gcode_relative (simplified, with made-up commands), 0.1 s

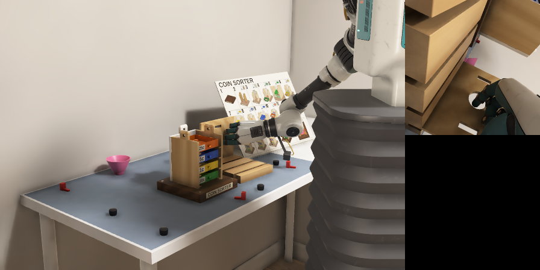R 314 -631 85, 68 -68 -27, 70 71 0, 47, tips 16 5 124, 15 89 126, 6 44 74, -10 41 66, -21 39 59. Base. Camera 380 1018 516, 1 -97 -24, -100 -1 -1

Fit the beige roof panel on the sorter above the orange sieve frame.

G91 G1 X0.0 Y0.0 Z0.0 A0.0 B0.0 C0.0 S46.6
M100 (thumb) 0.0 2.6 0.0
M100 (index) 0.0 -2.0 -0.1
